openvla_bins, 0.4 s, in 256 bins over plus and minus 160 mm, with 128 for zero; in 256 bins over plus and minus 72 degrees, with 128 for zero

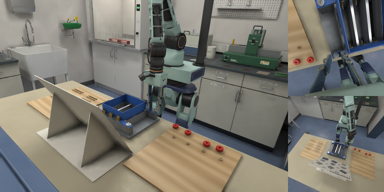R 51 52 977, -4 92 40, -77 -28 58, 36. Base. Camera 521, 3 -92 -40

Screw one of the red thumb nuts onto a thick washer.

142 93 102 129 106 118 77 128 128 128
